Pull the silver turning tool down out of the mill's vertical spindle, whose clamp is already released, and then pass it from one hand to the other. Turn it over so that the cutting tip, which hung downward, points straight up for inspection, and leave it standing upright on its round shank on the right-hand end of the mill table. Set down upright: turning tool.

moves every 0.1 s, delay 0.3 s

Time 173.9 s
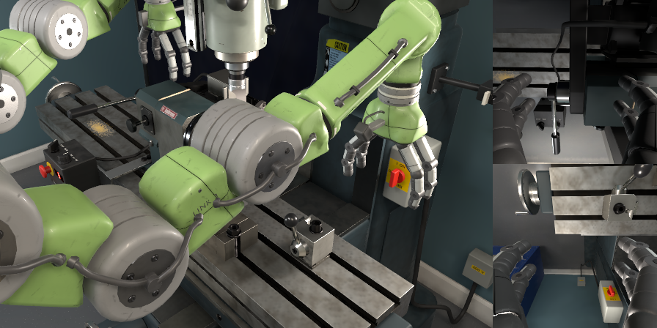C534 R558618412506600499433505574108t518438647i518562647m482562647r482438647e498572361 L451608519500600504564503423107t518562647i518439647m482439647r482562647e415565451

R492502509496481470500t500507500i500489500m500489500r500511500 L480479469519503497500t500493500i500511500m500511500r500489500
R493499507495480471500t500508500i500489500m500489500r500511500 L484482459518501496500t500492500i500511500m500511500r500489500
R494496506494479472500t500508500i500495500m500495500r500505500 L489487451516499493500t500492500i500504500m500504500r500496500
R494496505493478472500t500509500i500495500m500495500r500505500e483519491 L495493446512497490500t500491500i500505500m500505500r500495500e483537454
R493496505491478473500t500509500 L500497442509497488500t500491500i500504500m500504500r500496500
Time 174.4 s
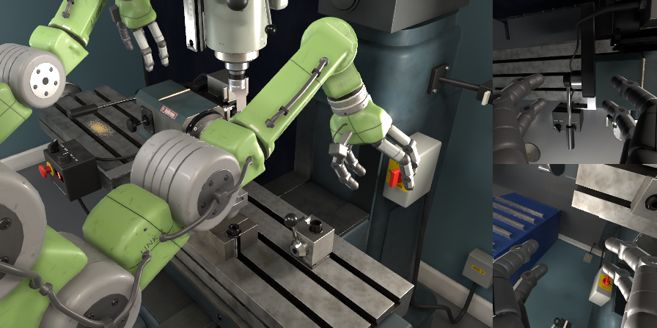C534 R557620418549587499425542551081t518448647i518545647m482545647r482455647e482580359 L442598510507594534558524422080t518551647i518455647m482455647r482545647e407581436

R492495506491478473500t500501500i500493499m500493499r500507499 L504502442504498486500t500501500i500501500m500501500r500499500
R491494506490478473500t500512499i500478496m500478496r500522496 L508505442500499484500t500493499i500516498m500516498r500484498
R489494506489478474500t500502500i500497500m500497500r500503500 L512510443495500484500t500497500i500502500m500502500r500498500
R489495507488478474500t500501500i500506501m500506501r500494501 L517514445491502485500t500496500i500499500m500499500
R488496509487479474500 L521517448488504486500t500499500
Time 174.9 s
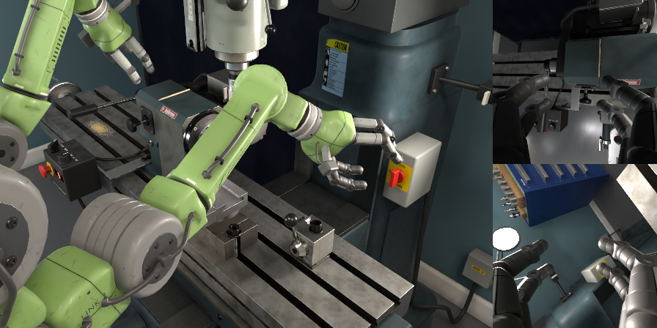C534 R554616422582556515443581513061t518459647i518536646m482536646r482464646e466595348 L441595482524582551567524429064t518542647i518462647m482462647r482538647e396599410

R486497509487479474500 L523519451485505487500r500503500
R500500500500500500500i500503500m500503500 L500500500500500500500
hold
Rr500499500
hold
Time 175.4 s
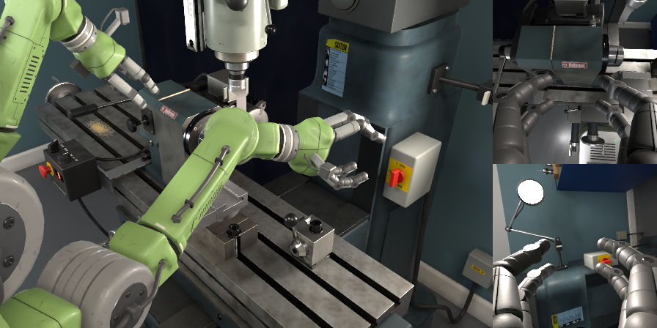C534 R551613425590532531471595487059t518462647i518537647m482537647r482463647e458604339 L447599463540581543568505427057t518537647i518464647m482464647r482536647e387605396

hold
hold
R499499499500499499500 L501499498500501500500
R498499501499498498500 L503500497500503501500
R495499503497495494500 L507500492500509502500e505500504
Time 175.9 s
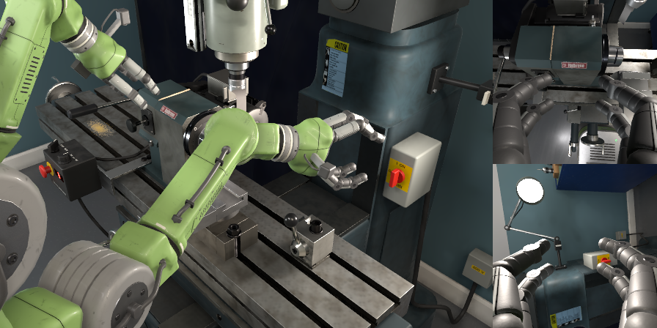C534 R550614426590532531471595486060t518462647i518538647m482538647r482462647e458604338 L447599462541581543568505426057t518537647i518464647m482464647r482537647e387605396

R491498504496491490500e495514490 L511500487499515503500
R486497506494486485500e496510493 L515500481499522504500e510502510
R483495508492482481500e495502491 L519500476500528505500e512502512
R480496509490479478500 L521502474501532504500e511501511
R479494509490479477500 L521504474500534503500e508497508
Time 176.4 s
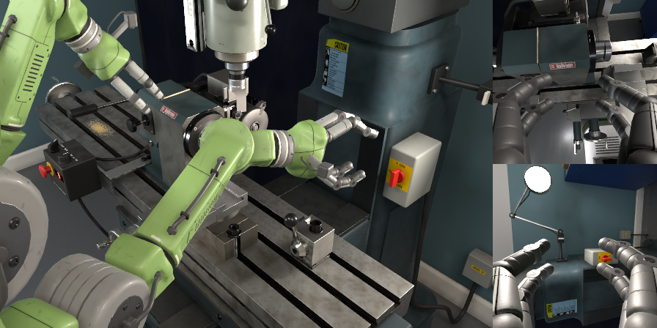C534 R547612428589522541487596477060t518462647i518538647m482538647r482462647e456607335 L452600457545583533550507414057t518537647i518463647m482463647r482537647e389605398

R478494509490479476500 L520506474499534501500e505496506
R478494509490479475500e495513485 L520507474499534499500e504496504
R476496509490479475500 L519511474497534496500e504500504
R476496508491480476500 L518513474494533493500e504504507
R475495508491479476500 L516515474488529490500
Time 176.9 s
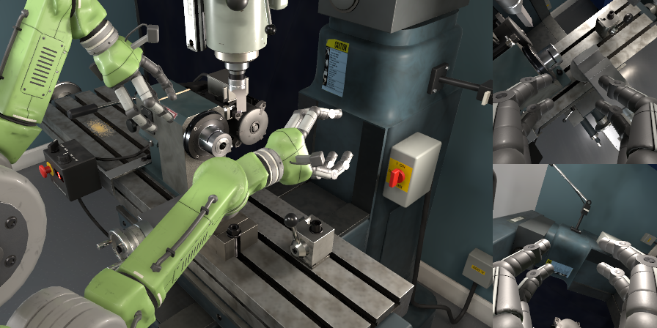C534 R537609434574501567532587463060t518462647i518538647m482538647r482462647e452609326 L462602444552585507498509400057t518537647i518463647m482463647r482537647e393605401

R474496508491479475500e501496496 L514519474482524488500
R472497508491479475500e503505499 L511518477475515488500e500508504
R471499508491478476500e502505501 L507514481470506490500e495510502
R472498507491478477500e507503505 L504508486467498494500e496506500
R473498505490478477500 L503505491466494499500e495506499
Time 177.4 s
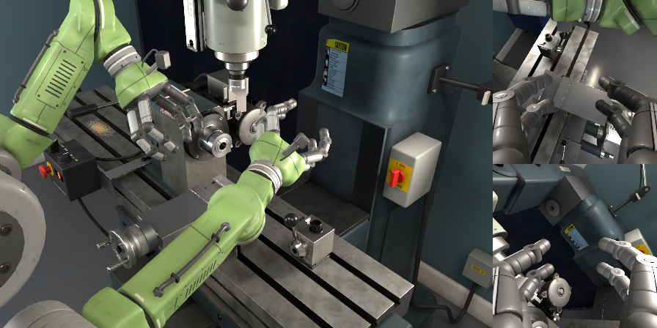C534 R523607440542489590578556471060t518462647i518538647m482538647r482462647e451610322 L471610429557572461449495414057t518537647i518463647m482463647r482537647e394607404

R474498504490479478500 L502501494467491504500e497505500
R475499503490480480500e512500511 L501498495468491508500e498503500
R481499502491483484500 L501495495469491511500
R487498501493487487500 L502493495470492514500
R492497500496492492500 L502492494472493516500
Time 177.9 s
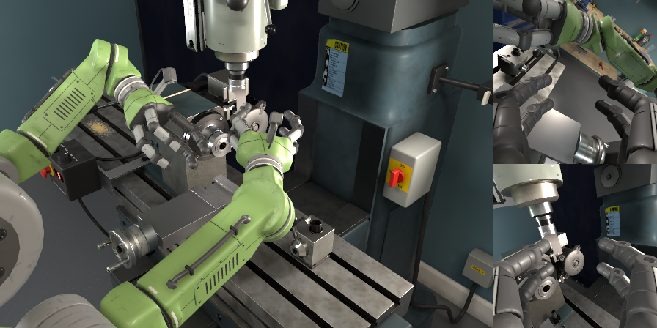C534 R507607444501498600599516499060t518462647i518538647m482538647r482462647e454610323 L473612423563538433455448428057t518537647i518463647m482463647r482537647e392611405

R496498499498496496500e503497503 L502490492472495518500e501498500
Re502499502 L502488490474497519500
L502488489476498519500
Re501499501 L502489490481499517500e503498501
Re501498501 L501492492486500514500e503504502
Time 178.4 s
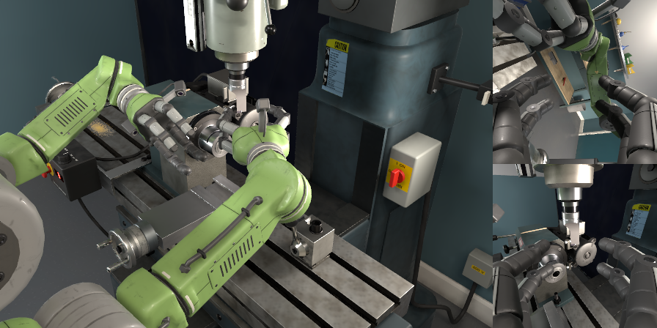C534 R501607445485508599599500515060t518462647i518538647m482538647r482462647e458609327 L474608420564519426484408463057t518537647i518463647m482463647r482537647e391610404

L500493495492501508500
L500496497496500504500
L500498498499500501500
L499500498
hold
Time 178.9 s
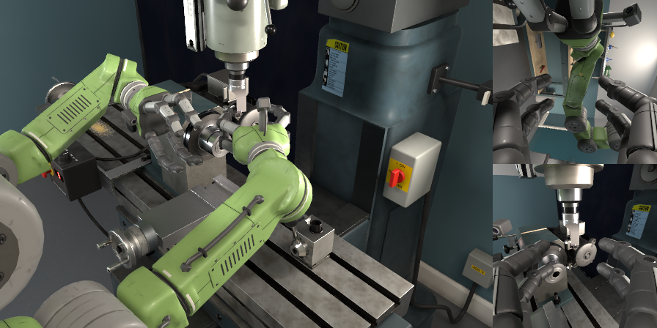C534 R501607445485508599599500515060t518462647i518538647m482538647r482462647e458609327 L475603416561514422508401489057t518537647i518463647m482463647r482537647e392609404

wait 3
R499499499 L499499499
L499499498
R498499498
hold
R499499499 L499499499
hold
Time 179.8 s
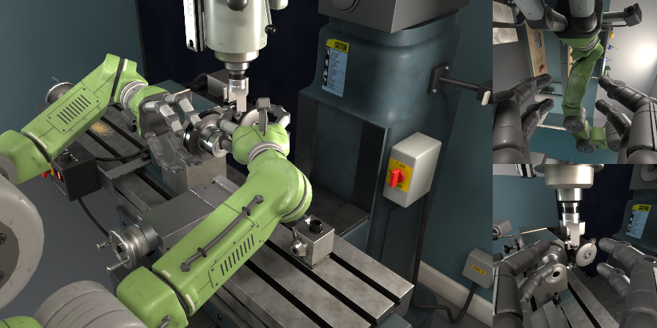C534 R501607445485508599599500515060t518462647i518538647m482538647r482462647e458609327 L475603416561514422509401489057t518537647i518463647m482463647r482537647e392608404

R499500502t500505500i500495500m500495500r500505500
R499500505
R497501514t500505500i500495500m500495500r500505500
R495502524t500505500i500495500m500495500r500505500
R494502532t500505500i500495500m500495500r500505500
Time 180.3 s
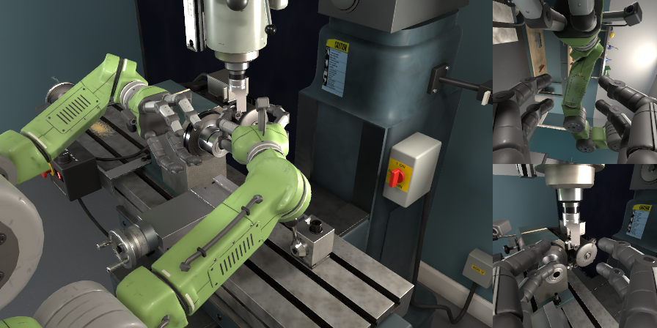C534 R501607445485508599599500515056t518464647i518536647m482536647r482464647e458609327 L475603416561514422509401489057t518537647i518463647m482463647r482537647e392608404

R494503534499500500500t500505500i500495500m500495500r500505500
R494503534t500505500i500495500m500495500r500505500
R494503534t500505500i500495500m500495500r500505500
R495502528t500505500i500495500m500495500r500505500
R496501518t500505500i500495500m500495500r500505500
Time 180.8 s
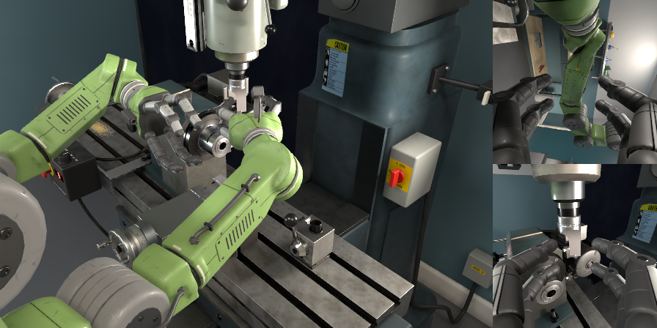C534 R499609460485509598599500515041t518472647i518529647m482529647r482471647e462608336 L475603416561514422509401489057t518537647i518463647m482463647r482537647e392608404

R498500509t500501500i500495500m500495500r500505500
Ri500495500m500495500r500505500
Ri500495500m500495500r500505500
Ri500495500m500495500r500505500
Ri500495500m500495500r500505500
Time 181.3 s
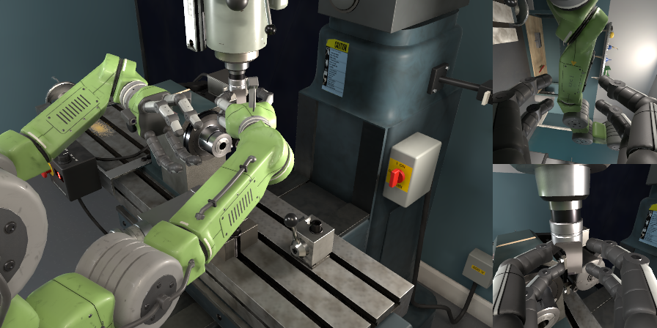C534 R497610472485509598599500515029t518476647i518521647m482521647r482479647e465607345 L475603416561514422509401489057t518537647i518463647m482463647r482537647e392608404

Ri500495500m500495500r500505500
Ri500495500m500499500r500500499
Rt500507498i500492497m500492497r500509497
Rt500519493i500476488m500476488r500525488
Rt500528487i500464477m500463477r500539477
Rt500529485i500461473m500460474r500541473
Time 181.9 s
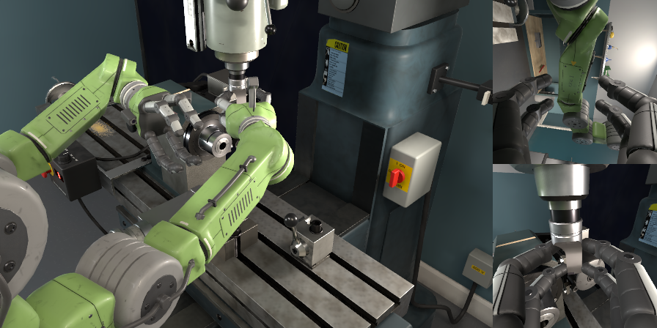C534 R498610471485509598599500515023t518476647i518515647m482516647r482483647e465607345 L475603416561514422509401489057t518537647i518463647m482463647r482537647e392608404

Rt500528486i500461474r500540474
R500498497
R500499497
R500501497
R500504497
R500508497
R500512497500498500500
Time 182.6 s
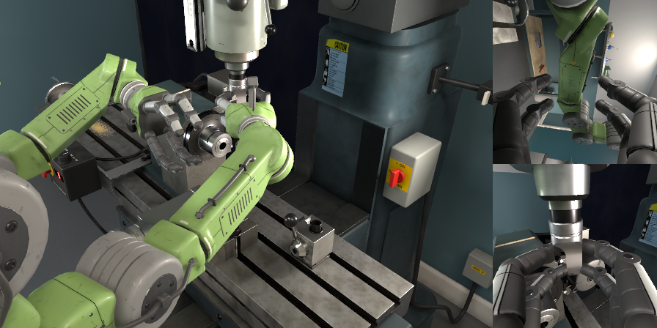C534 R497610472485509598599500515017t518480645i518513646m482514646r482486646e465607345 L475603416561514422509401489057t518537647i518463647m482463647r482537647e392608404

R501516498499495500500
R501519498498491500500
R502522498498488500500
R503525498497486499500
R506516498497487497500
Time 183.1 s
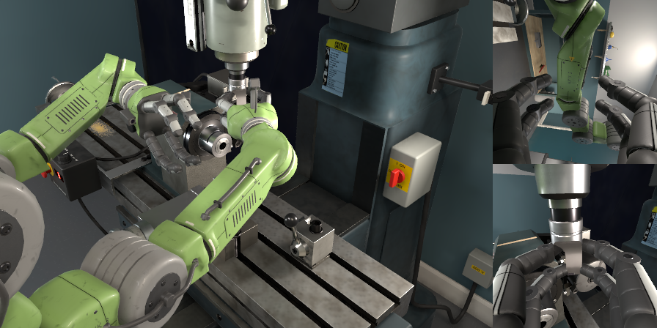C534 R498611472479507598598499521017t518480645i518513646m482513645r482485646e468607347 L475603415561514422509401489057t518537647i518463647m482463647r482537647e392608404

R507498497498490495500
R504500494496493494500i500463476
R504498494496496494500
R503498495497498495500
R502500497
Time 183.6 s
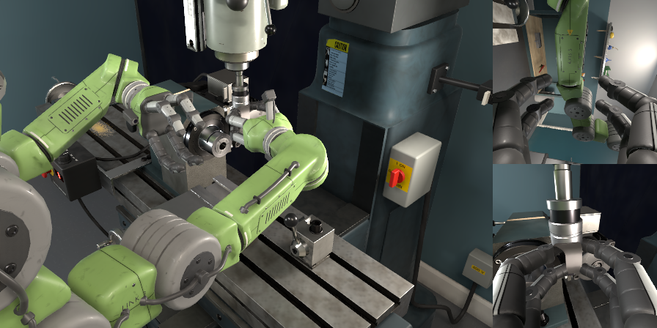C534 R500620471461516591591496540017t517480645i518513645m482513645r482485646e476604353 L475603416561514422509401489057t518537647i518463647m482463647r482537647e392608404

hold
R500498499
hold
hold
hold
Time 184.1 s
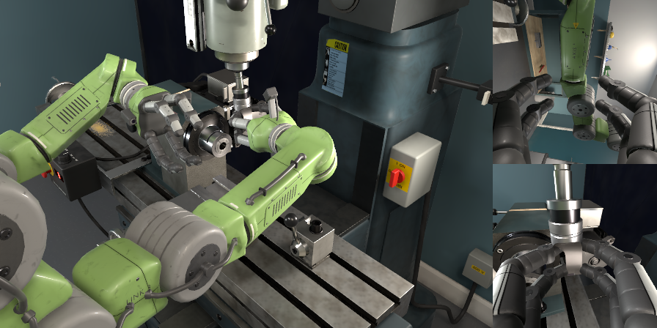C534 R501620470460520589590493542017t517480645i518513645m482513645r482485646e477602354 L475603416561514422509401489057t518537647i518463647m482463647r482537647e392608404

hold
R499497498
R499497498
hold
hold
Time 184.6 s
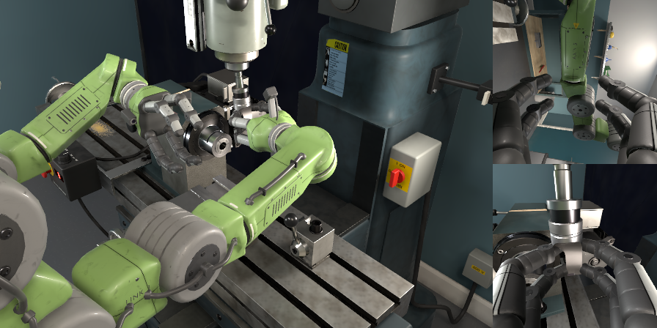C534 R501619470460520590591493542017t517480645i518513645m482513645r482485646e477602354 L475603416561514422509401489057t518537647i518463647m482463647r482537647e392608404

R501498495
R505498490
R512498481
R519498472500500499500
R522497466501500499500
R522496463502499497500
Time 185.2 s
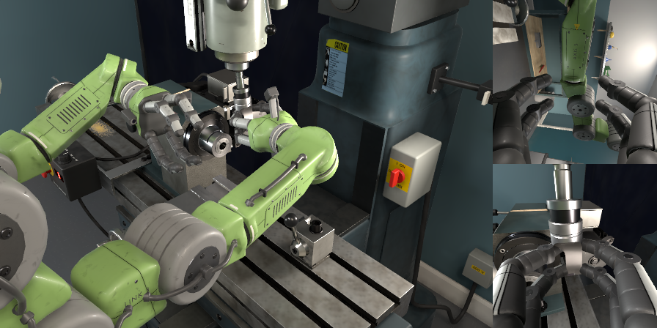C534 R502619469460520590591493542017t517480645i518513645m482513645r482485646e477603353 L475603416561514422509401489057t518537647i518463647m482463647r482537647e392608404

R519495458506498492500
R516493454510496487500
R510491450514494482500
R506488450518493477500
R498488457520493475500
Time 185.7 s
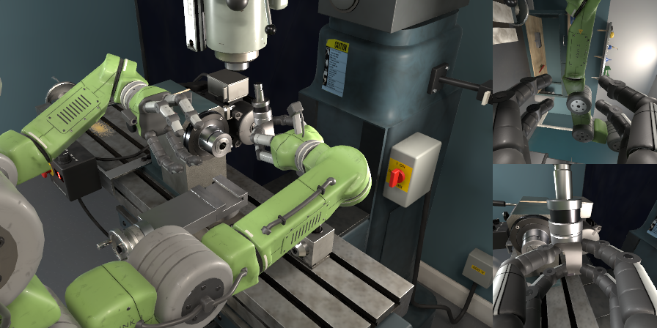C534 R512618451461519590590485542017t517480645i518513645m482513645r482485646e479605343 L475603416561514422509401489057t518537647i518463647m482463647r482537647e392608404

R491487466520492474500
R485488473519492474500
R483488476520492474500
R482488478520492475500
R482487478520492475500e493503492
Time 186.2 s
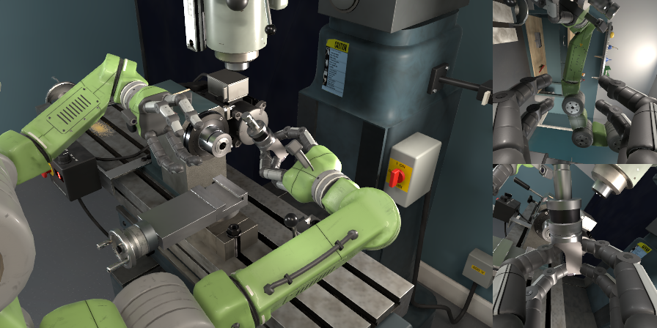C534 R514613428457509590569439540017t517480645i518513645m482513645r482485646e475612331 L475603416560514422509401489057t518537647i518463647m482463647r482537647e392608404

R482487478520493475500
R483487478519493475500
R486490482516494479500
R489491486512495484500
R492495491508496490500
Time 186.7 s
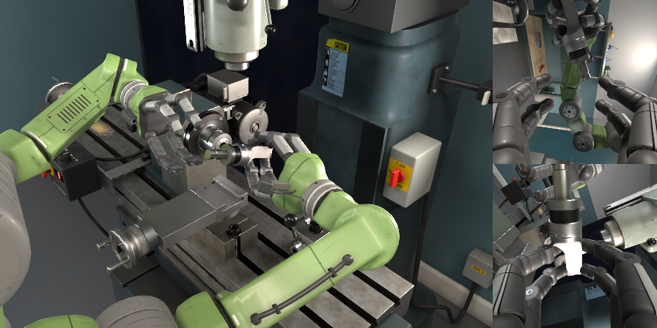C534 R505607416448502585527405518017t517480645i518512645m482513645r482485646e470615326 L475603416560514422509401489057t518537647i518463647m482463647r482537647e392608404

R495496496504498495500
hold
R499498499t502528486i499463476m499462475r499540474
Ri499463476m499462475r499540474
Ri499463476m499462475r499540474
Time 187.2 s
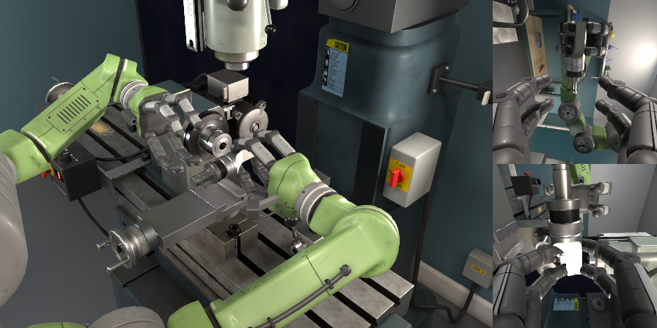C534 R500603410442500582500400500017t517480645i518512645m482513645r482485646e468617324 L475603416561514422509401489057t518537647i518463647m482463647r482537647e392608404

Ri499463476m499462475r499540474
hold
R498500500
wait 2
Ri499463476m499462475r499540474
Ri499463476m499462475r499540474
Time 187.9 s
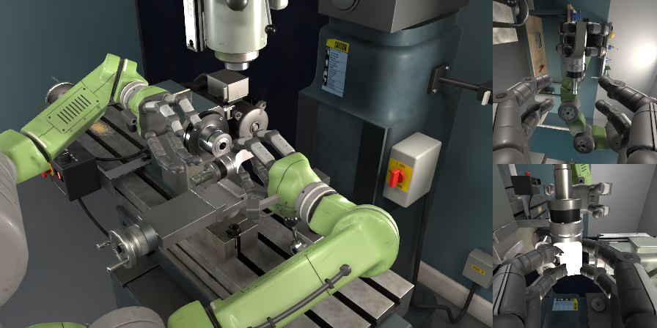C534 R499604410442500582499400500017t518480645i518513645m482513645r482485646e468617324 L475603416561514422509401489057t518537647i518463647m482463647r482537647e392608404

Ri499463476m499462475r499540474
Ri499463476m499462475r499540474 L500499497t500495500i500505500m500505500r500495500
Ri499463476m499462475r499540474 L503500493
Ri499463476m499462475r499540474 L509502487t500495500i500505500m500505500r500495500
Ri499463476m499462475r499540474 L514504481t500495500i500505500m500505500r500495500
Ri499463476m499462475r499540474 L517505477t500495500i500505500m500505500r500495500
Ri499463477m499462475r499540474 L518504476t500495500i500505500m500505500r500495500
L515504479t500495500i500505500m500505500r500494500
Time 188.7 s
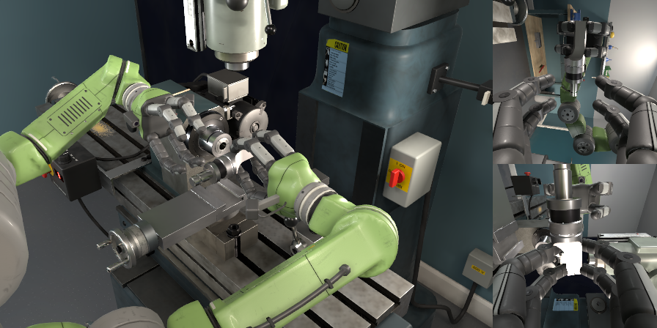C534 R499604410442500582499400500017t518480645i518513645m482513645r482485646e468617324 L477603413560514422509401489048t518532647i518468647m482468647r482533647e392609403

L510503485t500495500i500505500m500505500r500494500
R499499500 L505501491t500495500i500505500m500505500r500495500
L501500496t500500499i500505500m500505500r500494500
Lt500501500i500501500m500505500r500494500
R498498500499500501500 Lm500505500r500494500
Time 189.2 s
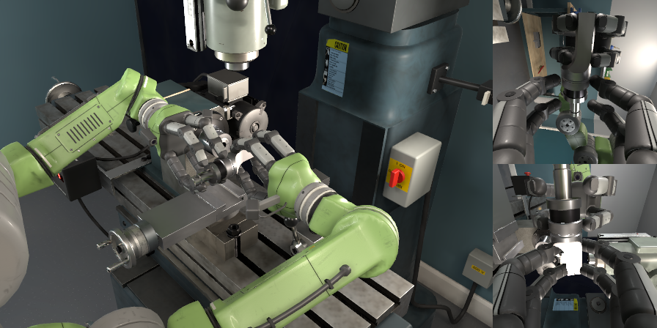C534 R500604410442500582499400500017t518480645i518513645m482513645r482485646e468617324 L486606402560514422509401489033t518525647i518475647m482476647r482524647e392611399

Lm500505500r500494500
Lm500505500r500494500
Lm500505500r500494500
Lm500505500r500499500
R499498499 Lm500505500r500500499
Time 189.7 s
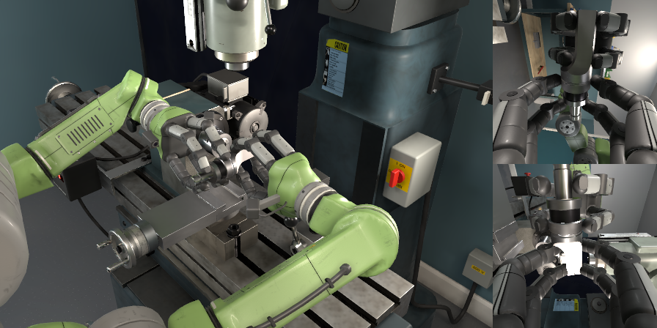C534 R499604410442500581500400500017t518480645i518513645m482513645r482485646e468617325 L486606402561514422509401489034t518526647i518476647m482482647r482516647e392611399

Lt500493498i500510497m500509497r500489496
Lt500481493i500526489m500524487r500472486
Lt500471487i500539480m500536476r500460475
Lt500470486i500541477m500539473r500458472
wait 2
R500499498500499500500t500515494i499480491m499479490r499523490
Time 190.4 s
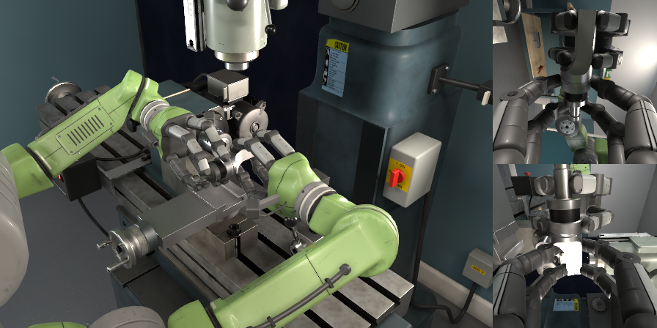C534 R499604410442500582500400500017t518480645i518513645m482513645r482485646e468617324 L486606402560514422509401489029t518523646i518478646m482489646r482513646e392611399

Rt500501500i500499500m500499500r500501500
R500499497500500500500t500499500i500501500m500501500r500499500
R502499495t500499500i500501500m500501500
R506499490t500500499i500502499m500502499r500500499
R510499484t500499499i500502500m500502500r500500499
R516498479500502500500t501493499i500513500m500513500r500490499
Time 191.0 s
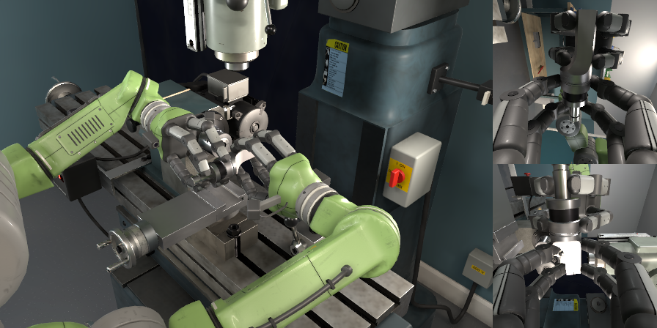C534 R500604410442500581500400500022t518476646i518514646m482515646r482482647e468617324 L486606402560514422509401489028t518523646i518478646m482488646r482512646e392611399

R520496476500504500500t501486500i500519501m500518501r500483500
R523493475500507500500t501483501i500522501m500521501r500480501 L500498498500500499500
R525491476500509500500t500486501i500518501m500518501r500483501 L502497496500499498500
R526489475500511500500t500493500i500511500r500490500 L506497492500496495500
R526488474500512500500t500499500 L510496487501493491500
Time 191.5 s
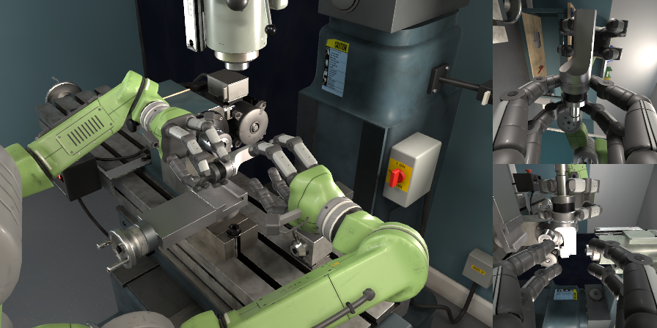C534 R508603400446500584500400500048t518465646i518529647m482528646r482470646e470616322 L486606402560514422509401489028t519522646i518478646m482488646r482512646e392611399

R526487472500513500500t500502500 L516495482502489488500
R525487471500513500500 L521493480503486486500
R525487470500513500500t500501500e500496490 L524493482504483485500
R524488470500513500500e499494490 L524493485505481486500
R523488469500513500500 L523494489506479488500
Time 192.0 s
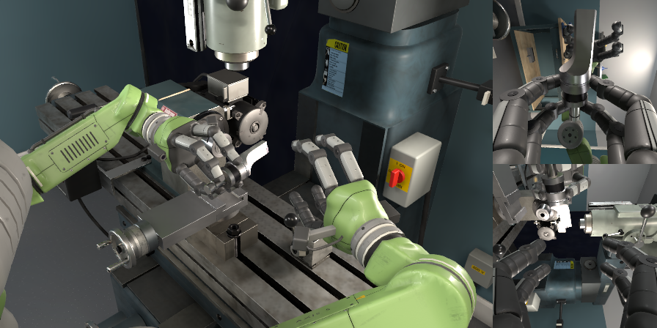C534 R524596385467500594500400500070t519457647i518543647m482543647r482457647e471615316 L494604395573505432495401488028t519522646i518478646m482488646r482512646e387615393

R523488467500513500500 L522495492507478489500
R522487466500513500500 L520496495508478490500
R521487465500513500500 L519498496509479492500
R520487464500513500500 L517501497509479494500
R519487462500513499500 L514505497510478496500
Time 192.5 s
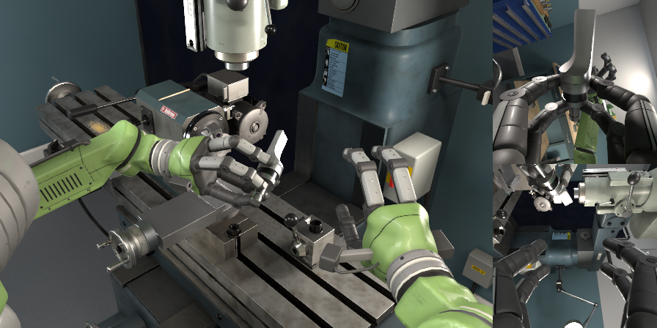C534 R537591370488500599500400500070t519457647i518543647m482543647r482457647e471613311 L507602390591494459482405475028t519522646i518478646m482488646r482512646e380618387

R517487461500513499500 L512509496510478498500
R516487461501512500500 L510511495511479498500
R513489466501510500500 L506515493512480499500
R510491473500509500500e501500495 L503520493513480502500e512472501
R506494482500506500500 L501529493515479506500e516488499
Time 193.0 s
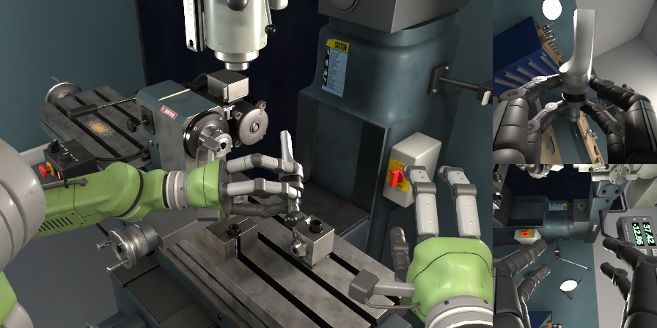C534 R548584349511500599500400500070t519457647i518543647m482543647r482457647e471612306 L516606389599490494489412454028t519522646i518478646m482488646r482512646e376617387

R502497491500503500500 L499538493517478509500e520504496
R500499497e499496499 L496545493520479512500e522513493
L494551494523479515500
L493550497524481517500
Re500499500 L492550500525484519500e527510487
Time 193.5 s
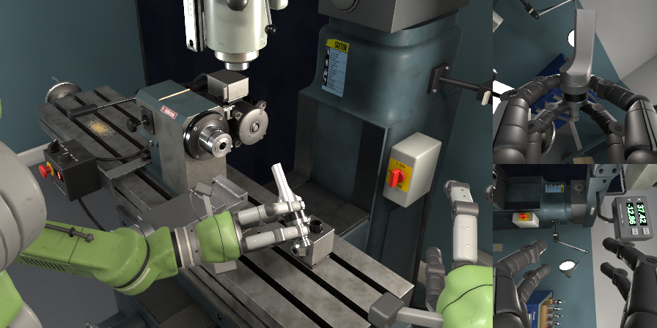C534 R553582338522500597500400500070t519457647i518543647m482543647r482457647e472612302 L517622387595495530517428433028t519522646i518478646m482488646r482512646e383609386

L493545504524486520500
L494540507523488520500
L496530508519491518500
L496522508514494514500
L497512505508496509500
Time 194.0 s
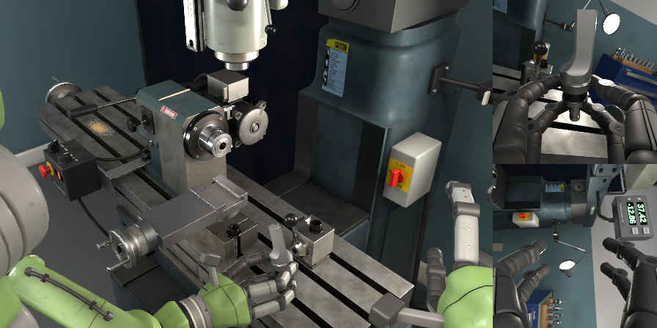C534 R553581338522500597500400500070t519457647i518543647m482543647r482457647e472610302 L514650388581503559558479422028t518522646i518478646m482488646r482512646e399616379

L497505503504498505500
hold
hold
hold
hold
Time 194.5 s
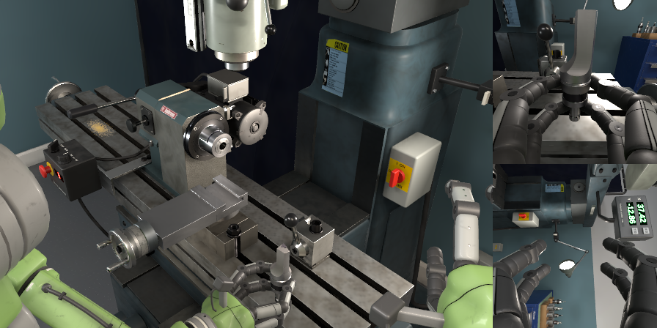C534 R553581339522500597500400500070t519457647i518543647m482543647r482457647e472610302 L513658391576506565565500424028t518522646i518478646m482488646r482512646e404616377

L499499500
hold
R497498500
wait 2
R498499501
hold
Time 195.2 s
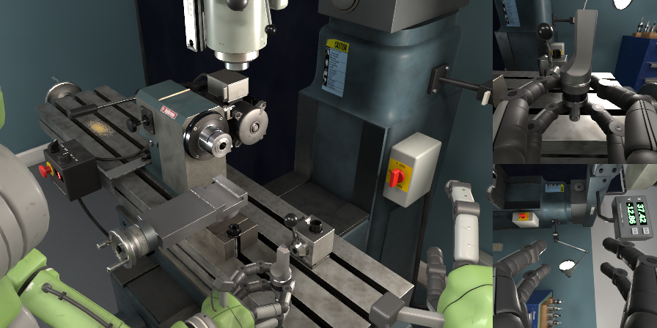C534 R553581339522500597500400500070t519457647i518543647m482543647r482457647e472610302 L513658391576506565565500424028t518522646i518478646m482488646r482512646e404616377

R498499500
L499499500
L499500500
L499504500
L499507501
L499509501
